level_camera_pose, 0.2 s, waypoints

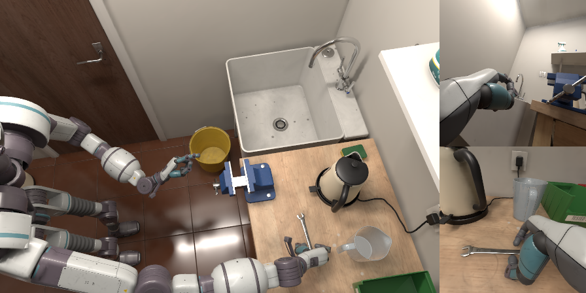R 281 1377 195, 3 89 45, 100 1 -7, 15, tips 24 34 133, 26 83 135, 9 54 93. L -197 1431 554, 98 18 -5, -16 69 -71, 0, tips 45 -96 117, 40 -136 150, 8 -50 80. Camera 2256, -5 90 42, 100 6 0
R570844299503589545600501493015t500500500i500500500m500500500 L451858389598518495484569429000t500500500i500500500m500500500

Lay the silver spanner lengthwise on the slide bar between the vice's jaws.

R570844299503589545600501493012t500503500i500497500m500500501
